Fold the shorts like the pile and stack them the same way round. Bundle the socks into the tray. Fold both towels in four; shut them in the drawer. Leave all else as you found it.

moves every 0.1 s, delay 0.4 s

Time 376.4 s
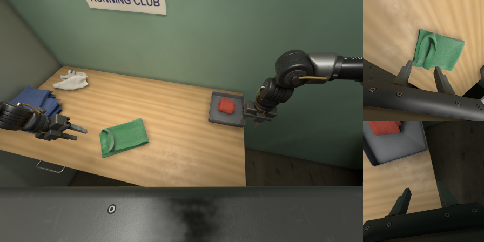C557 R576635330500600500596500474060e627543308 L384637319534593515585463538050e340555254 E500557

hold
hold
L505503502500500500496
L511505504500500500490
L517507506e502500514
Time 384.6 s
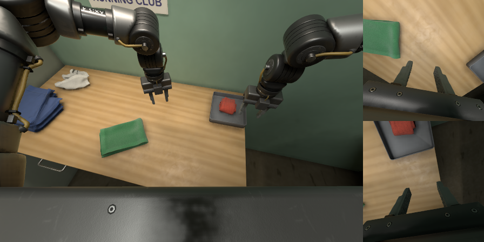C557 R569615331500600500596500474060e621524308 L474617351500600500596500526050e421526329 E500557

B500500555
R499500500 B500500561
B500500568
L499501500 B500500572
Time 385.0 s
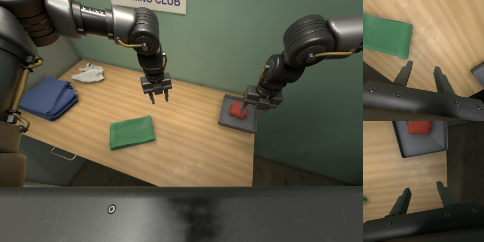C557 R569615331500600500596500474060e621524308 L474617351500600500596500526050e421526329 E500557

B500500577
R499501500 B500500581
B500500585
B500500587
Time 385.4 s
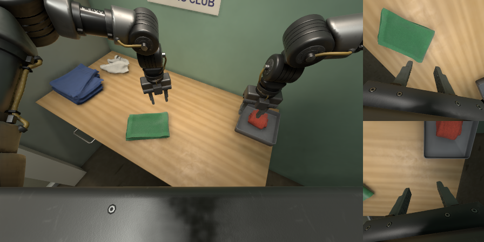C557 R569615331500600500596500474060e620524308 L474617351500600500596500526050e421526329 E500557

R499500500500499500500 B500500588
B500500588
B500500589
B500500589
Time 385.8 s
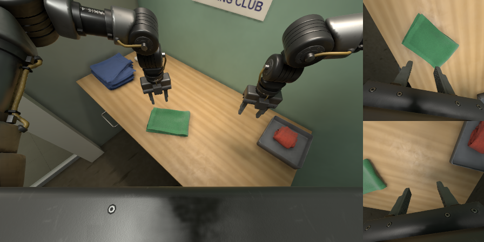C557 R569615331500600500596500474060e620524308 L474617351500600500596500526050e421526328 E500557

B500500586
R500501499 B500500585
B500500582
B500500579
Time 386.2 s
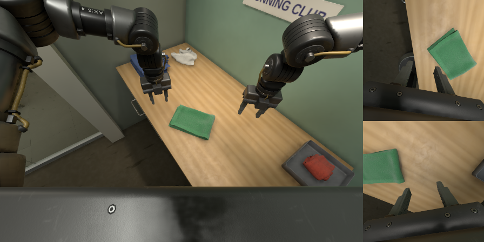C557 R568615331500600500597500475060e620524308 L474617351500600500596500526050e421526328 E500557

B500500575
B500500569
B500500564
R501501499 B500500558
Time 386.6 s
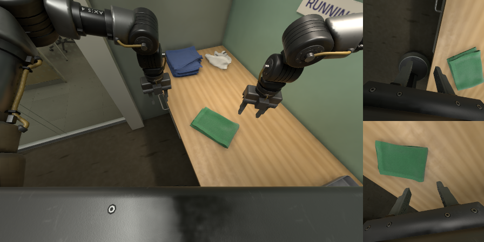C557 R569615331500600500597500475060e620524308 L474617351500600500596500526050e421526328 E500557

B500500551
B500500544
B500500538
R501501499 L501501500 B500500529
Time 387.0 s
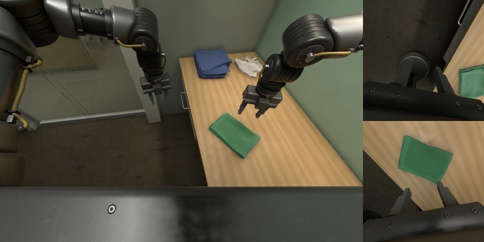C557 R569615331500600500597500475060e621524308 L474617351500600500596500526050e422526328 E500557

R501501499500501500500 B500500522
B500500514
R502500499 L502500499
B504500501
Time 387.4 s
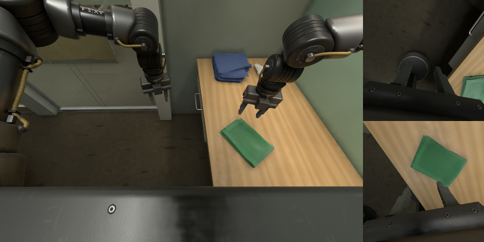C557 R569615331500600500597500475060e621524308 L474617351500600500596500526050e422526329 E500557

B512500499
R500502501 B522500499
R499503504 B532500499
L499504505 B540500500
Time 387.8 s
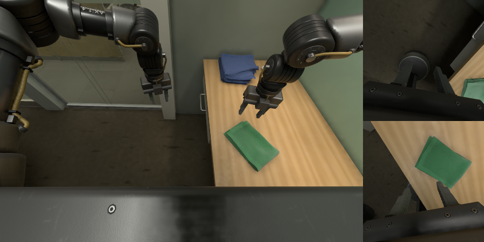C557 R569615331500600500596500474060e621524308 L474617351500600500596500526050e422526329 E500557

B548500500
B554500500
B560500500
B565500500
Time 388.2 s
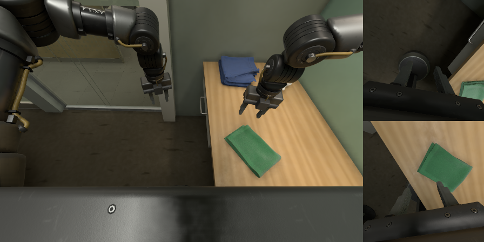C557 R569615331500600500596500474060e621524309 L474617351500600500596500526050e422526329 E500557

B568500500
B572500501
B571500501
B571500501
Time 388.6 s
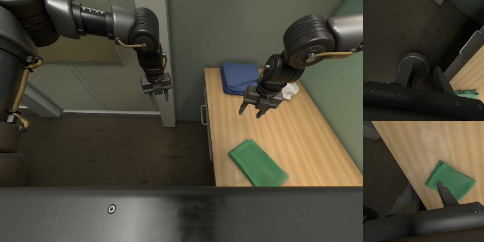C557 R569615331500600500596500474060e621524309 L474617351500600500596500526050e422526329 E500557

B571500500
B567500500
B562500500
B556500500
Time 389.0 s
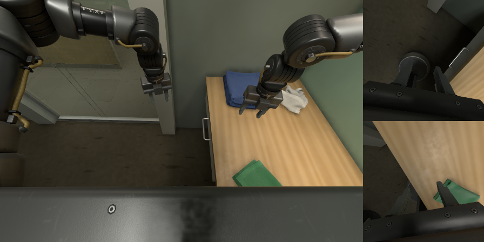C557 R569615330500600500596500474060e621524308 L474617351500600500596500526050e422526328 E500557

B550500500
B543500500
B535500501
B527500500
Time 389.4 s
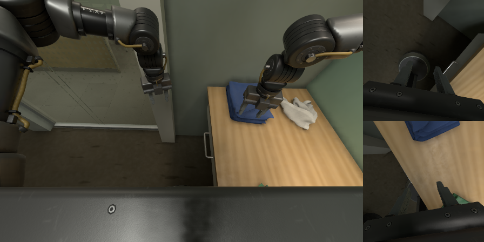C557 R569615330500600500596500474060e621524307 L474617351500600500596500526050e422526328 E500557

B518500500
hold
B502500497
B501500491
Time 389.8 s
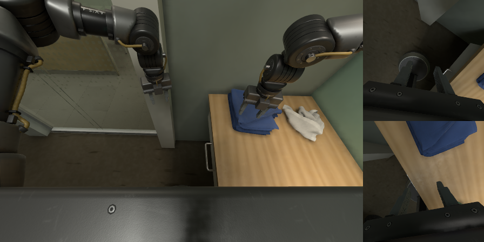C557 R569615330500600500596500474060e621524307 L474617351500600500596500526050e422526328 E500557

B502500483
B503500475
R502502502 L502502503 B505500467
B506500460
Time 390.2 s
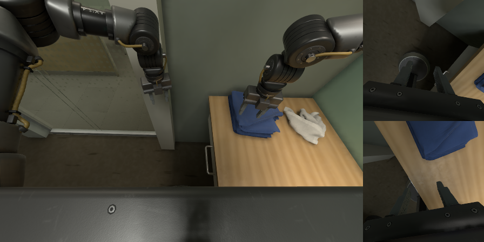C557 R569615331500600500596500474060e621524309 L474617351500600500596500526050e422526329 E500557

L502501500500501500500 B507500452
B507500447
B508500440
B509500436
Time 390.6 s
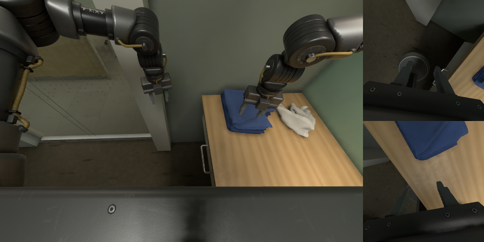C557 R569615330500600500596500474060e621524307 L475617351500600500596500526050e422526328 E500557

R501501500 B510500430
L501501500 B510499426
B511499421
B512499418
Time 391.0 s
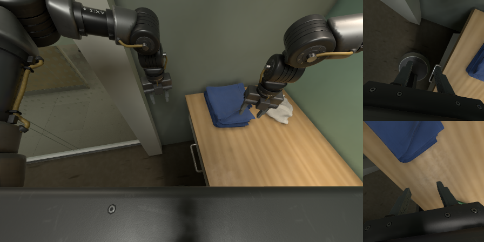C557 R569615330500600500596500474060e621524308 L475617351500600500597500525050e422526329 E500557

B512499414
B512499413
R500501499 B513499411
B513499412
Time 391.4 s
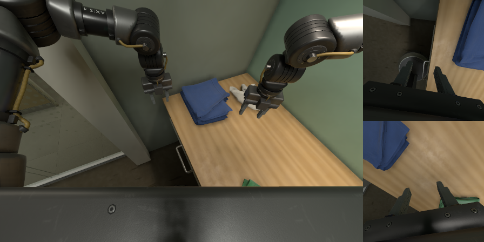C557 R569615330500600500596500474060e621524308 L475617351500600500597500525050e422526329 E500557

B513499409
B512499410
B512499413
B512499415
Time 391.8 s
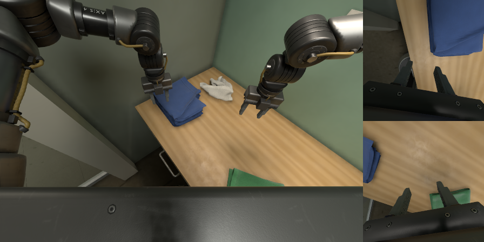C557 R569615330500600500596500474060e622524307 L475617351500600500597500525050e422526329 E500557

B512499417
B511499420
B511499425
B510499429
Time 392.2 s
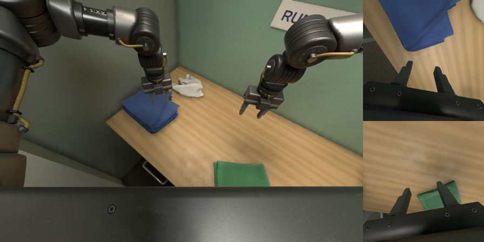C557 R569615330500600500596500474060e621524308 L475617351500600500597500525050e422526329 E500557

B510499434
R499501500 B508499441
B508499446
B506500453
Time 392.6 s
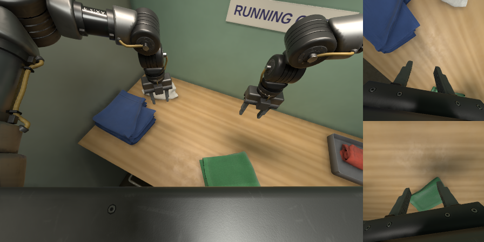C557 R569615330500600500596500474060e621524308 L475617351500600500597500525050e422526329 E500557

L498500499 B506500459
B505500467
R499500500 B504500474
B502500481
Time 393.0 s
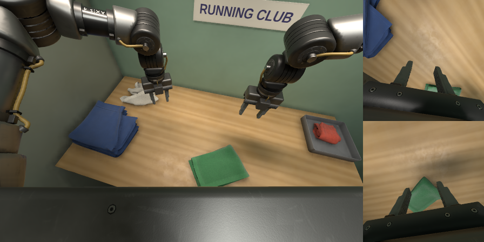C557 R569615330500600500596500474060e621524308 L475617351500600500597500525050e422526329 E500557

B501500489
R498501500 L498501499
hold
R499501500
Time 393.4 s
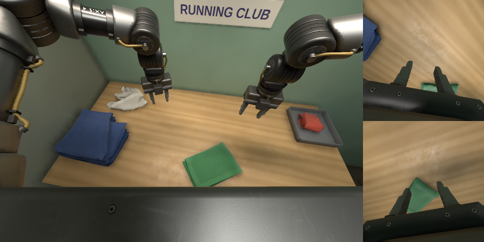C557 R569615330500600500596500474060e621524308 L475617351500600500597500525050e422526328 E500557

hold
hold
hold
R500502500 L500502500
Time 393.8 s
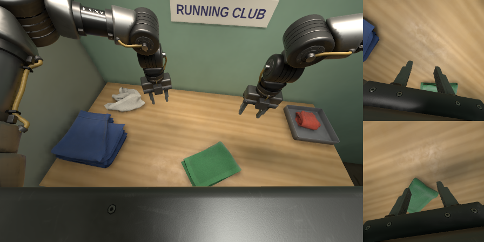C557 R569615331500600500596500474060e621524308 L474617351500600500597500525050e422526329 E500557

R499507500e500506500 L500507500e500506500
R499514500e500513500 L499514500e500513500
R500522500e500521500 L500522500e500521500
R501527500e500525501 L500527500e500525501
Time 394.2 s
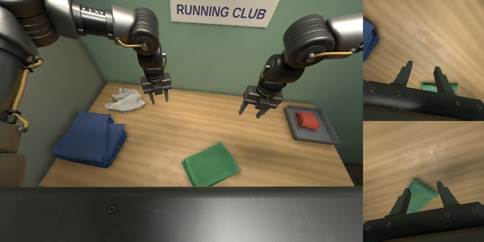C557 R569615331500600500596500474060e621524308 L474617351500600500597500525050e421526329 E500557

R501528500e500526501 L500528500e500526501
R500525500e500524501 L500525500e500523500
R499523500e500523500 L500523499e500523500
R499522499e500522500 L500522499e500522500
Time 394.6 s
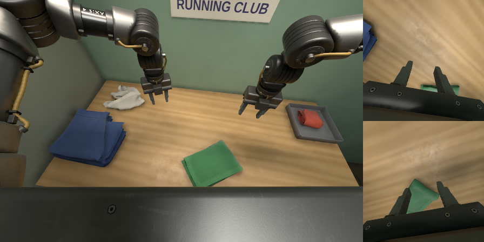C557 R569616331500600500596500474060e621525308 L474618351500600500597500525050e422526329 E500557

R500523500e500521500 L500523500e500522500
R500523500e500521500 L500523500e500522500
R500522500e500521500 L500522500e500521500
R500519500e500520499 L500520500e500519499
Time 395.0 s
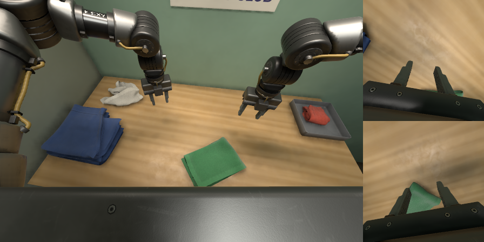C557 R569616331500600500596500474060e621525309 L474619351500600500597500525050e422527329 E500557

R500513500e501515498 L500513500e500514498
hold
L500501500
hold
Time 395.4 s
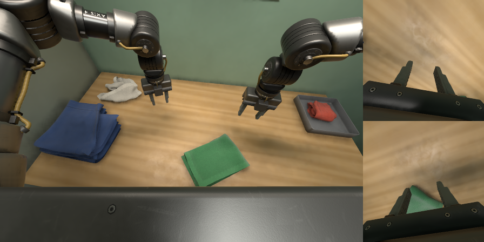C557 R569616330500600500596500474060e621525308 L474619351500600500597500525050e422527329 E500557

hold
R500502500
hold
L495501504500501500500
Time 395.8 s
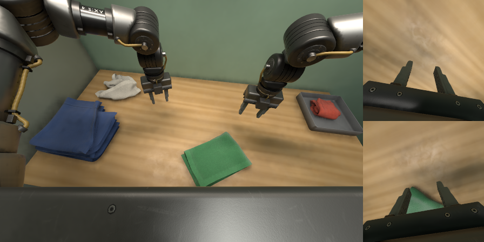C557 R569615331500600500596500474060e621524308 L474617351500600500597500525050e422525329 E500557

L487501510500503500497
L477501520500505500500
L470502527500507500500
L467503531500508500500
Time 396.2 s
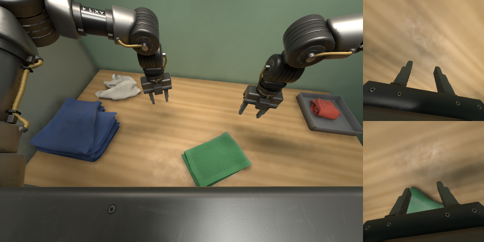C557 R569615331500600500596500474060e621524308 L474617352500600500597500525050e421526329 E500557

L467504531500509500500
L469504530500509500500
L471505529501509500497
L472506529501508501500
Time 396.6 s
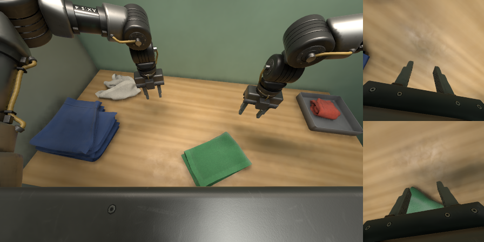C557 R569615331500600500596500474060e621524308 L463618361500600500599500516047e417526328 E500557

L474506529501508501500
L476507529501508500500
L477509528500509500500
L479515527500508500500e514521507
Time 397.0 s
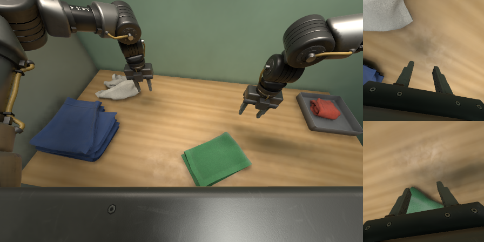C557 R569615331500600500596500474060e621524308 L451619374500600500600500504044e415528328 E500557

L481522527501507500500e516531508
L484526523501506500500e517533507
L488523517501505501500e517528505
L494514510e512517503
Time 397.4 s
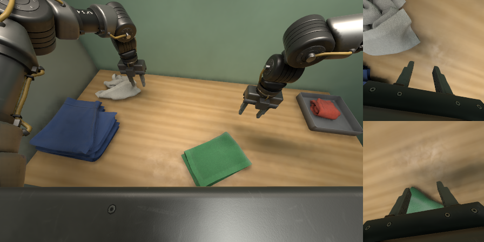C557 R569615331500600500596500474060e621524308 L442623385500600499600500492044e419533330 E500557

L498506503e504507501
L499501500500500500500
hold
hold
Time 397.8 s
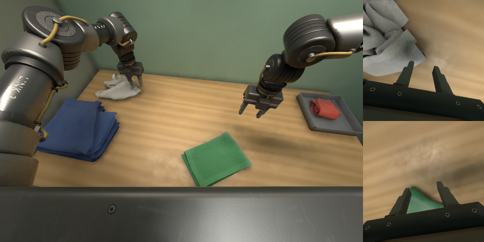C557 R569615330500600500596500474060e621524308 L437631392500600500599500485044e426544332 E500557

L497501503501497501500
L494500506502493502500
L491499510503488503500
L490499512504485503500
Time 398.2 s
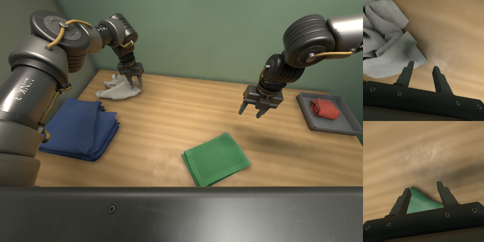C557 R569615331500600500596500474060e621524308 L436631393500600500599500485044e426544333 E500557

L490499514505484503500
L490500513505484504500
L491500512505484504500
L491500511505483504500
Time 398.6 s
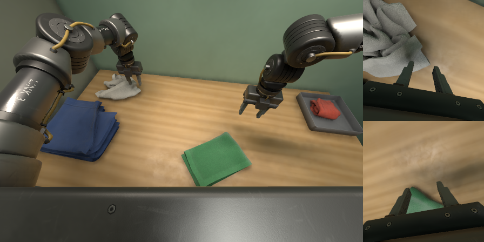C557 R569615331500600500596500474060e621524308 L433630396496600503600504500044e429546333 E500557

L492499509505483504500
L494501508505484504500
L495500507505484504500
L495501506505484504500
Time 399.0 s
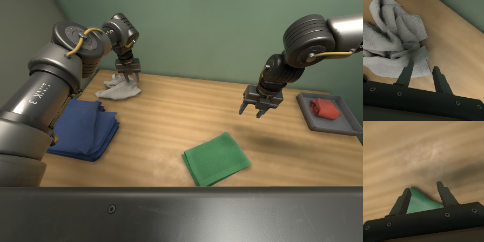C557 R569615331500600500596500474060e621524308 L429630401490599509597508523044e434550333 E500557

L496501505505483504500
L497501504505484504500
L498501503505485503500e506503498
L498504501504487503500e500496500
